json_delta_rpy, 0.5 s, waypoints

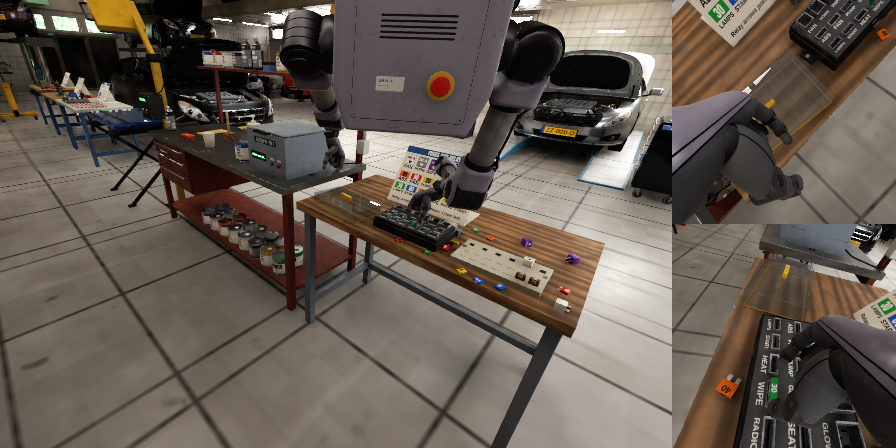R 471 -120 92, -26 23 -94, 78 63 -6, 22, tips 11 21 124, 23 71 126, 5 44 74, -11 40 66, -27 38 59. L 598 259 217, -46 34 -82, -51 65 56, 24, tips 15 -20 124, 23 -73 125, 5 -44 74, -11 -40 66, -27 -38 59. Base. Camera -712 34 631, 88 13 -46, 16 -99 4

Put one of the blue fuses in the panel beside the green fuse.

{"right": {"position": {"x": -74.7, "y": -69.8, "z": 11.2}, "rotation": {"roll": -15.0, "pitch": 11.4, "yaw": -32.3}, "grip": 0.25, "thumb": {"thumb_x": 4.0, "thumb_y": -1.1, "thumb_z": 0.0}, "index": {"index_x": 0.2, "index_y": 2.2, "index_z": -0.4}, "middle": {"middle_x": 0.0, "middle_y": 0.0, "middle_z": 0.1}, "ring": {"ring_x": 0.0, "ring_y": 0.0, "ring_z": 0.4}, "little": {"little_x": 0.0, "little_y": 0.0, "little_z": 0.1}}, "left": {"position": {"x": 0.2, "y": 0.1, "z": 0.1}, "thumb": {"thumb_x": -0.1, "thumb_y": 0.2, "thumb_z": 0.0}, "index": {"index_x": -0.2, "index_y": -0.2, "index_z": 0.0}, "middle": {"middle_x": 0.0, "middle_y": 0.2, "middle_z": 0.8}, "ring": {"ring_x": 0.0, "ring_y": 0.2, "ring_z": 0.5}, "little": {"little_x": 0.0, "little_y": 0.0, "little_z": -0.6}}}
